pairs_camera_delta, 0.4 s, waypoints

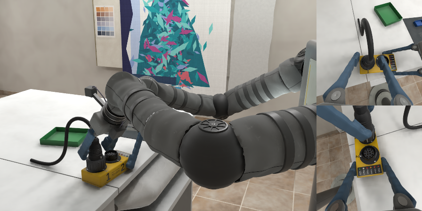R -123 172 999, -33 91 -26, -84 -16 51, 74. L -181 124 905, -43 63 65, 70 -22 68, 63. Camera 487, -1 -95 -30

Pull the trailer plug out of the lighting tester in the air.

R: position x=+0 y=+0 z=+0 rotation rx=+0.2 ry=+0.1 rz=+0.0 grip=-10 | L: position x=+0 y=+0 z=+0 rotation rx=+1.3 ry=+22.2 rz=+7.4 grip=-16
